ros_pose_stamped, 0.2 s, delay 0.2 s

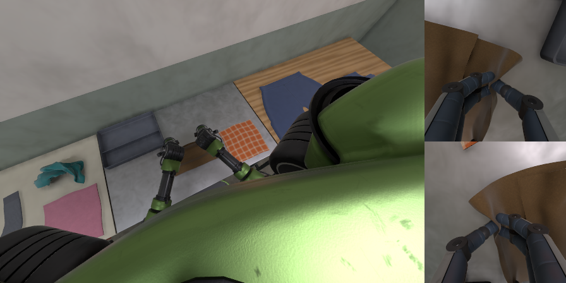R 427 -112 54, 12 0 -99, -98 16 -12, 0, tips 0 -3 145, 12 9 146, -12 10 146. L 426 65 54, 13 0 -99, 98 18 12, 0, tips 0 2 145, 12 -9 146, -12 -10 146. Base. Head -24 67. Camera 85 -23 861, 35 -16 -92, -40 -91 0
right_pose: {position: {x: 0.4268, y: -0.1119, z: 0.0543}, orientation: {x: -0.646, y: 0.761, z: -0.040, w: 0.047}}
right_gripper: {position: 0.0000}
right_thumb: {thumb_x: 0.0000, thumb_y: -0.0032, thumb_z: 0.1450}
right_index: {index_x: 0.0115, index_y: 0.0095, index_z: 0.1460}
right_middle: {middle_x: -0.0115, middle_y: 0.0099, middle_z: 0.1463}
left_pose: {position: {x: 0.4258, y: 0.0645, z: 0.0541}, orientation: {x: 0.640, y: 0.766, z: 0.039, w: 0.049}}
left_gripper: {position: 0.0000}
left_thumb: {thumb_x: 0.0000, thumb_y: 0.0023, thumb_z: 0.1451}
left_index: {index_x: 0.0115, index_y: -0.0093, index_z: 0.1462}
left_middle: {middle_x: -0.0115, middle_y: -0.0096, middle_z: 0.1463}
base: {forward: 0.0000, left: 0.0000, turn_left: 0.000}
head: {pan: -0.415, tilt: 1.176}

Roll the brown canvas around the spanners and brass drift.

right_pose: {position: {x: 0.3497, y: -0.1135, z: 0.0740}, orientation: {x: -0.639, y: 0.752, z: -0.107, w: 0.124}}
right_thumb: {thumb_x: 0.0000, thumb_y: 0.0185, thumb_z: 0.1323}
right_index: {index_x: 0.0115, index_y: -0.0070, index_z: 0.1387}
right_middle: {middle_x: -0.0115, middle_y: -0.0075, middle_z: 0.1388}
left_pose: {position: {x: 0.3490, y: 0.0652, z: 0.0751}, orientation: {x: 0.629, y: 0.760, z: 0.106, w: 0.123}}
left_thumb: {thumb_x: 0.0000, thumb_y: -0.0188, thumb_z: 0.1322}
left_index: {index_x: 0.0115, index_y: 0.0082, index_z: 0.1380}
left_middle: {middle_x: -0.0115, middle_y: 0.0077, middle_z: 0.1381}
base: {forward: 0.0000, left: -0.0001, turn_left: 0.000}
head: {pan: -0.414, tilt: 1.173}
